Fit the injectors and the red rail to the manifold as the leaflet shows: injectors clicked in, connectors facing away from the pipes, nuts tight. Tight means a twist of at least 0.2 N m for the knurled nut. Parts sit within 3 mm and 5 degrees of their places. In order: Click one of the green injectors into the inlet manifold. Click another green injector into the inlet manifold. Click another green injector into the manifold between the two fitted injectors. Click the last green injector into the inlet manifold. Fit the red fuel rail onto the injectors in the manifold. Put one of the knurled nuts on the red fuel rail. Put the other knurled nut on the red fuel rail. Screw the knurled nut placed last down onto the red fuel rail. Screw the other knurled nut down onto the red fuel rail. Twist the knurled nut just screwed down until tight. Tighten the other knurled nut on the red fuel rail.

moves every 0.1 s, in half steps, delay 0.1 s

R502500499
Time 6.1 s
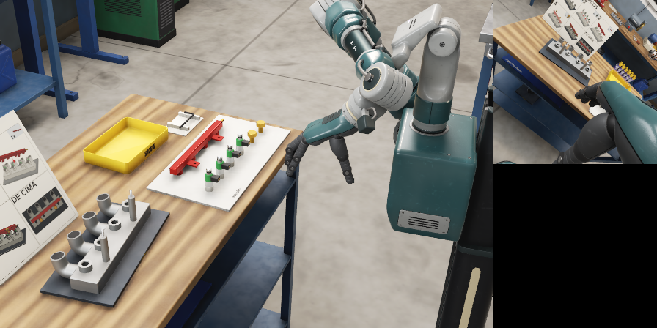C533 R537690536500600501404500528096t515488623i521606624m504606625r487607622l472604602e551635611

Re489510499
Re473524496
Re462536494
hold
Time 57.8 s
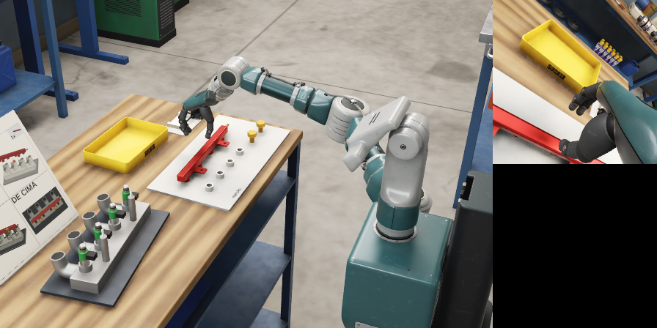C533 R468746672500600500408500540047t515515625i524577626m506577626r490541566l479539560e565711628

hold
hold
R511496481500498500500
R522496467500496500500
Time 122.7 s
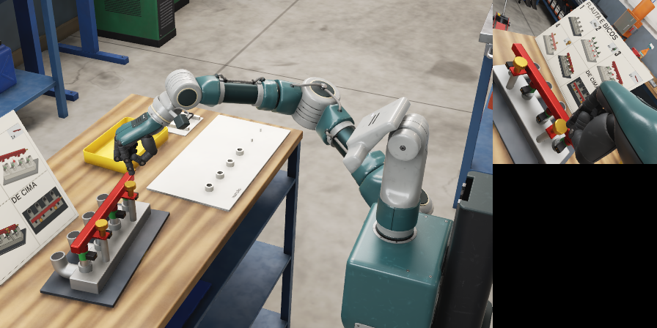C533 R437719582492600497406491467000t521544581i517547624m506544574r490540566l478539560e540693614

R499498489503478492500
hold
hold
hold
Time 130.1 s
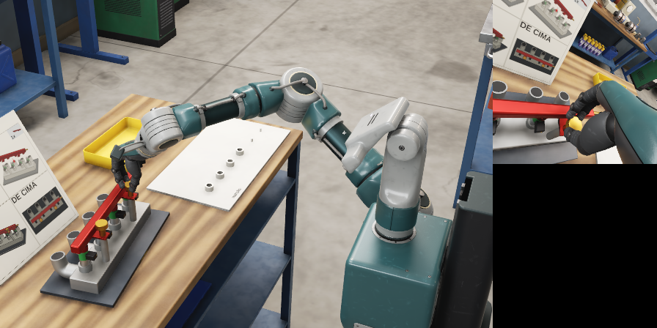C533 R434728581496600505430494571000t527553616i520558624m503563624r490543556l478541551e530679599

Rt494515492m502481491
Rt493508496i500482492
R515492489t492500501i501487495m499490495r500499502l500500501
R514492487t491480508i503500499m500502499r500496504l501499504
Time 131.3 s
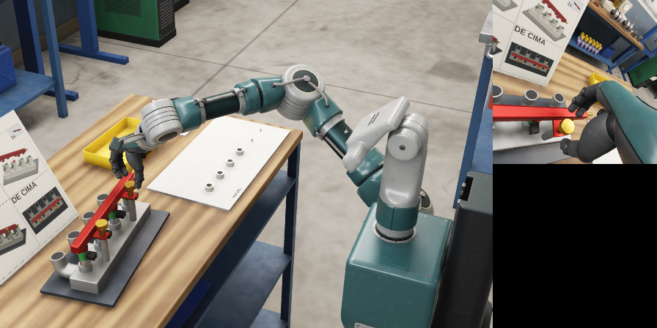C533 R436721580496600504429494570038t514520624i524573625m506573625r490540565l479539559e531676597

R493468466500470500500
R489486452500454500500
R487498444502446499500e499512507
R486498442500444500500e497514508
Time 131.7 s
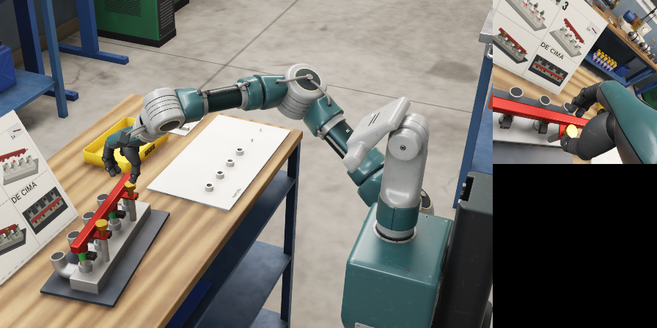C533 R434717573496600503415495552035t515522624i524572625m506572625r490540566l479539559e532676598

R487498440500444500500e494518507
R486500442500444500500
R486500442500444500500
R486498442500444500500
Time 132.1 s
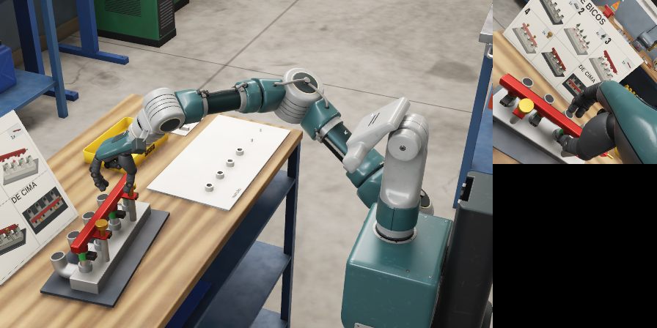C533 R431717562495600502401495514035t515522624i524572625m506572625r490540566l479539559e530679598

R488498442500444500500
R489500443498444501500
R490502450498448501500e472528487
R489506459500456500500
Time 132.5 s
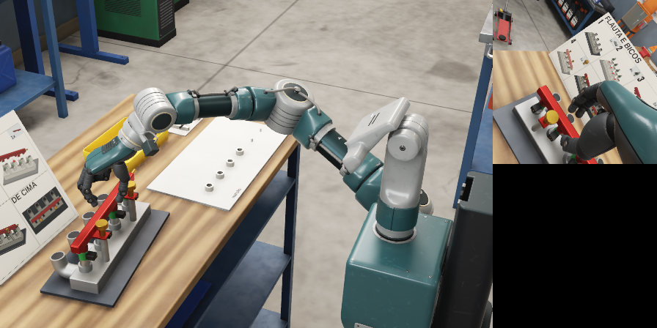C533 R428717549495600499405495470035t515522624i524572625m506572625r490540566l479539559e524687597

R494512468500470500500
R498522481500486500500
R500518491
hold
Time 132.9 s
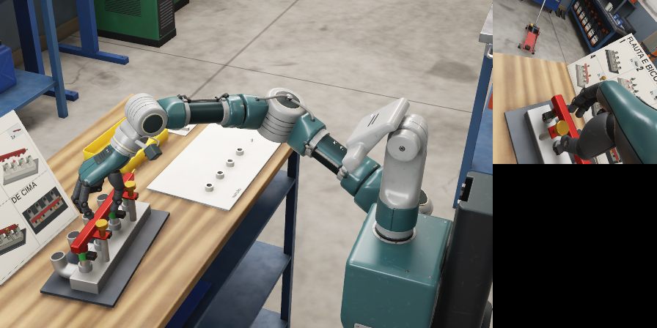C533 R427720545495600498410495457035t515522624i524572625m506572625r490540566l479539559e521690596

hold
hold
R501514497
R500528500
R500536500
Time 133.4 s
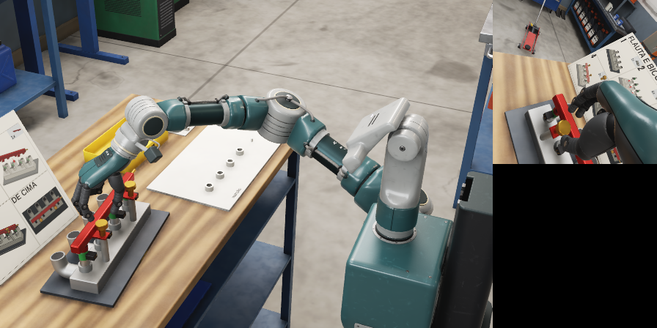C533 R427722545495600498410495458035t515522624i524572625m506572625r490540566l479539559e521692596

R500532500
R501520497
hold
hold
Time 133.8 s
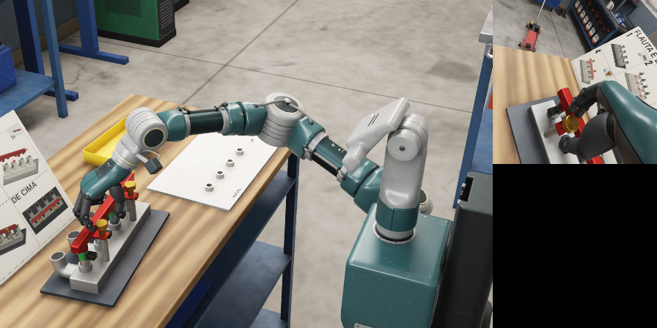C533 R426728545495600498409495458035t515522624i524572625m506572625r490540566l479539559e521694597

hold
R501496497t500505500i500496500m500495500
hold
Rt500505500i500496500m500495500
R503502496t500505500i500496500m500495500
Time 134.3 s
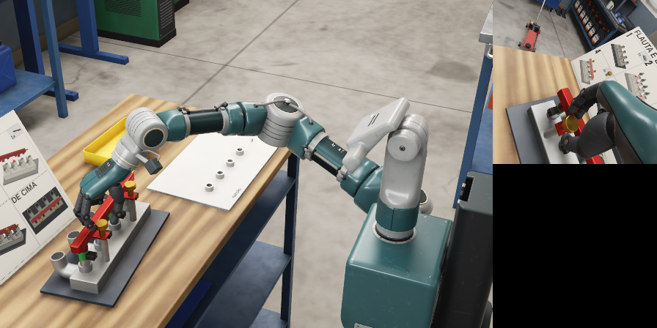C533 R426727545495600498410495458029t515525625i524569625m506569625r490540566l479539559e521694597

Rt500504500i500496500m500499500
Rt500504500i500496501
R502500499t500504500i500501500m500501499
Rt500507498i499497499m500494498
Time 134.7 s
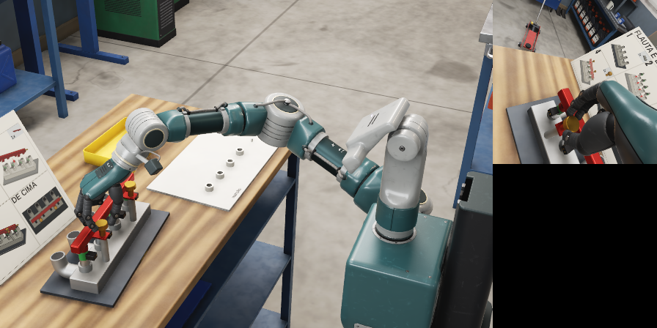C533 R427728545495600498410495458022t515531625i524566626m507568625r490540566l479539559e521694597

Rt502522492i498489496m499486495r500500498l500500498
Rt504534483i497481493m499480492r500500497l501500497
Rt504537481i497480492m499479491
Rt504537481i497480493m499479491r500500497l501501497
R501498497500506500500r500500497
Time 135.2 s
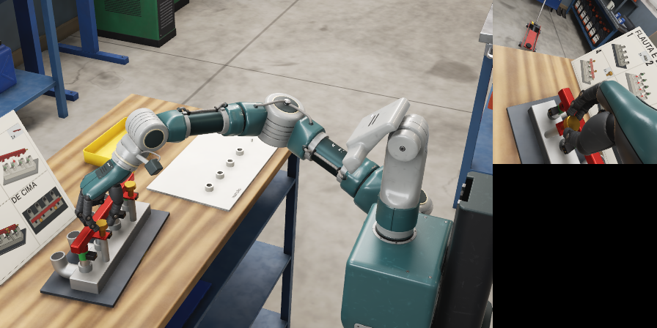C533 R427728545495600498410495457017t516533624i524564625m506566625r490540563l479539556e521694597

R501498497500534500500l500500498e507468492
R500498496500566500500r500500497l500500498
R500498496501584502500
R500496496501582502500t509536481m500478490r500501497l500501498
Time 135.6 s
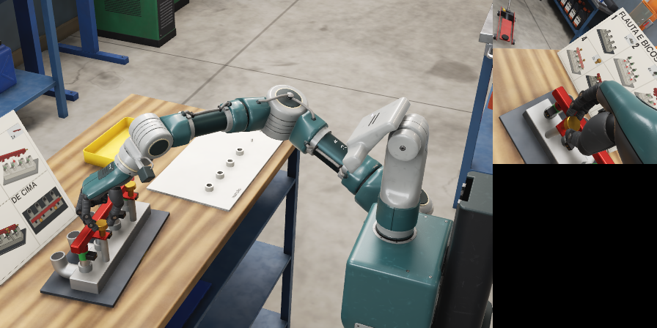C533 R427728544495600500400495494016t509533623i524562625m506567625r490540559l479540553e522685594

R499496498501554502500
R500496500500524500500t516536481i497485493m498476489l500501498
Rt518537481i497487494r500501499l500501499
hold
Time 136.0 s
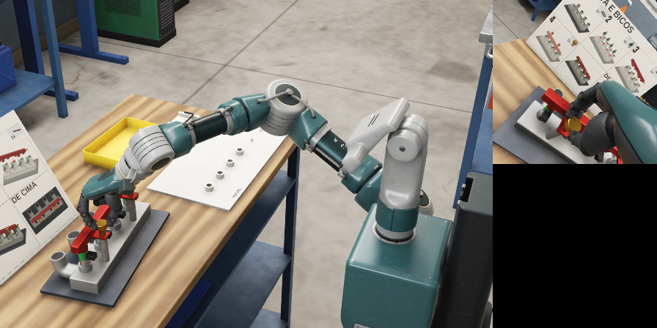C533 R426728544495600501402494517015t505533623i524559624m508567626r490541557l478541551e521682589

R504496503500504500500t520537481r499501499
R503496501500520500500
R503496501500534500500t521537480i497486494r499501499
R502496499500528500500
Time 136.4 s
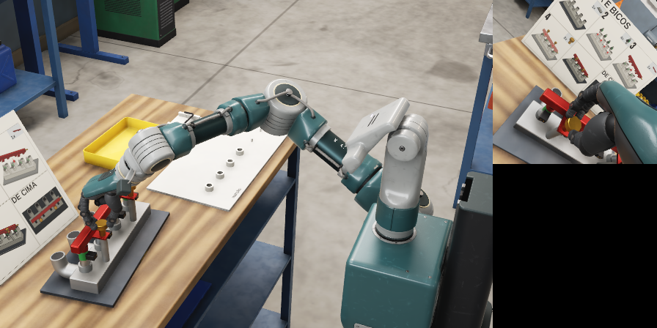C533 R426728544495600501403494525015t506534623i524561624m506567626r490542556l478541551e521681589

Re495490485
Rt522537480i496485494m499476488r500501499
hold
Rt516529488i497488496m499481492
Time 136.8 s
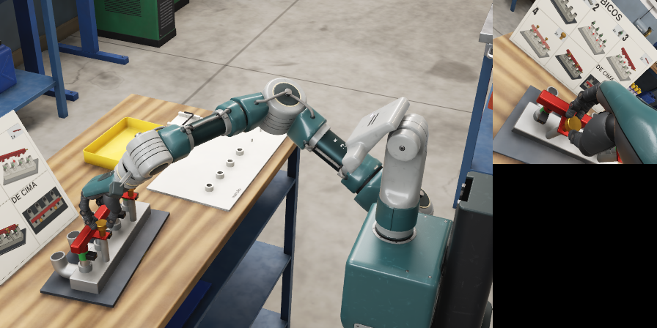C533 R426728544494600502406494533015t507534623i524561624m506567626r490543556l478542551e520679586

R503494501t506511497i499495498m500493498r500499500
R503492501t499500500i501500500m501500500
Rt500499500i500501500m501501500
Rt500499500i500501500m500502500
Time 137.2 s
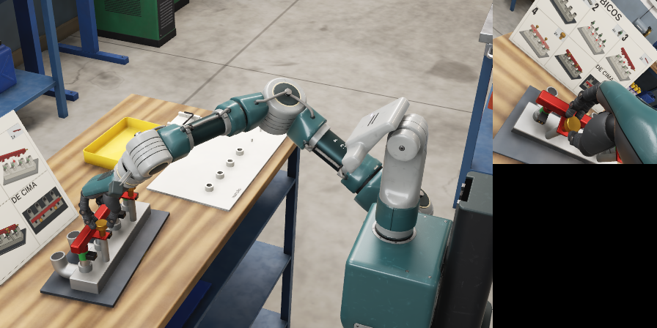C533 R426727545495600502406494533019t507531623i525563625m506569626r490542556l478542551e520679585

Rt500499499i500501499m500502499
R504494498t501493499i500505499m500505499r500500501l500499501
R503480496t505487501i500513500m500510500r500499504l500499504
R503464496t506483501i500521500m500514500l500499503
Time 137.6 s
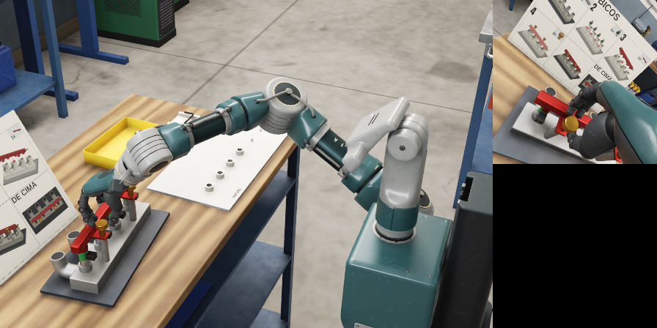C533 R427727545495600502406494534027t507527623i525567624m506572625r490542557l478541552e520679585

R506448499t506482502i498520501m500516500r500499507l501499506
R512438507501498497500t503482501i498517501m500517500l501499504
R530430521501496497500t502482500i499515500m500517499r500500504l501499504
R546428536498494496500t501482499i500512500m500517499r500500502e540474530
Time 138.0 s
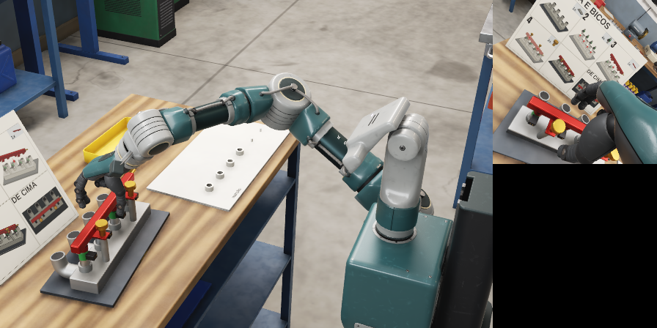C533 R428716546496600502406495533072t514505625i524592626m506593626r490540564l479539558e522676585

R556428544498492496500t501485498i500509499r500500502e548474537
R556428544498492496500i500506499m500506500e547480535
R550434541500494496500i500504499e540486530
R542446533500494496500e533490522
